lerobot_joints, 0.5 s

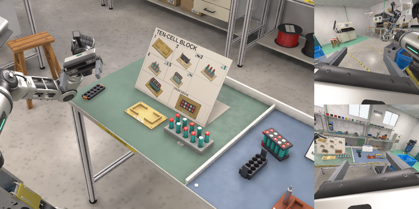R joints 30 66 72 136 -68 99 4, 223 -327 462, 91 40 -7, 39 -83 40, 110. L joints 39 39 3 123 -58 75 -41, 338 127 371, 3 -100 -7, -94 0 -33, 110. Torso joints 348. Base. Camera 526 -797 996, 4 78 -62, 100 -6 0
{"right_j1.pos": 30.4, "right_j2.pos": 65.7, "right_j3.pos": 71.5, "right_j4.pos": 135.7, "right_j5.pos": -68.1, "right_j6.pos": 98.7, "right_j7.pos": 3.6, "right_grip.pos": 100, "left_j1.pos": 39.2, "left_j2.pos": 39.1, "left_j3.pos": 3.3, "left_j4.pos": 122.8, "left_j5.pos": -57.5, "left_j6.pos": 75.4, "left_j7.pos": -41.1, "left_grip.pos": 100, "t1.pos": 347.9, "forward.pos": 0.0, "left.pos": 0.0, "turn_left.pos": 0.0}

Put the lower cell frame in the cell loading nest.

{"right_j1.pos": 30.3, "right_j2.pos": 65.7, "right_j3.pos": 71.4, "right_j4.pos": 135.8, "right_j5.pos": -68.2, "right_j6.pos": 98.5, "right_j7.pos": 3.6, "right_grip.pos": 100, "left_j1.pos": 39.2, "left_j2.pos": 39.1, "left_j3.pos": 3.3, "left_j4.pos": 122.8, "left_j5.pos": -57.5, "left_j6.pos": 75.4, "left_j7.pos": -41.1, "left_grip.pos": 100, "t1.pos": 347.9, "forward.pos": 84.7, "left.pos": 11.7, "turn_left.pos": 16.3}
